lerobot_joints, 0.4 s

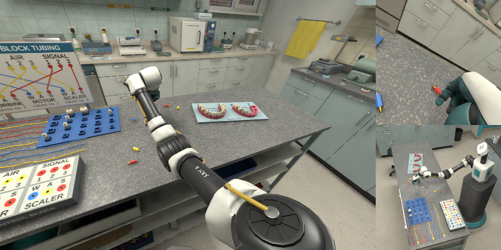R joints 64 15 61 -4 -85 23, 682 -414 965, 2 4 -100, 83 -55 0, 21, tips 15 21 124, 15 72 125, 7 43 74, -10 40 66, -22 39 59. Torso joints 276. Base. Head -46 35. Camera 100 -67 1385, 51 -58 -63, -71 -70 7
{"j1.pos": 64.0, "j2.pos": 15.3, "j3.pos": 61.0, "j4.pos": -3.7, "j5.pos": -85.3, "j6.pos": 22.7, "grip.pos": 22, "thumb_x.pos": 15.3, "thumb_y.pos": 21.3, "thumb_z.pos": 124.4, "index_x.pos": 15.0, "index_y.pos": 71.8, "index_z.pos": 125.4, "middle_x.pos": 6.6, "middle_y.pos": 43.4, "middle_z.pos": 74.2, "ring_x.pos": -9.7, "ring_y.pos": 39.9, "ring_z.pos": 66.3, "little_x.pos": -21.7, "little_y.pos": 39.3, "little_z.pos": 59.3, "t1.pos": 275.9, "forward.pos": 0.0, "left.pos": 0.0, "turn_left.pos": 0.0, "pan.pos": -45.8, "tilt.pos": 35.4}

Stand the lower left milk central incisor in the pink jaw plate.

{"j1.pos": 67.8, "j2.pos": 6.2, "j3.pos": 53.7, "j4.pos": -7.6, "j5.pos": -80.5, "j6.pos": 22.3, "grip.pos": 22, "thumb_x.pos": 15.2, "thumb_y.pos": 21.5, "thumb_z.pos": 124.4, "index_x.pos": 14.9, "index_y.pos": 71.6, "index_z.pos": 125.3, "middle_x.pos": 6.6, "middle_y.pos": 43.5, "middle_z.pos": 74.4, "ring_x.pos": -9.7, "ring_y.pos": 40.7, "ring_z.pos": 66.3, "little_x.pos": -21.5, "little_y.pos": 39.4, "little_z.pos": 59.4, "t1.pos": 275.9, "forward.pos": 0.0, "left.pos": 0.1, "turn_left.pos": 0.0, "pan.pos": -45.8, "tilt.pos": 35.4}
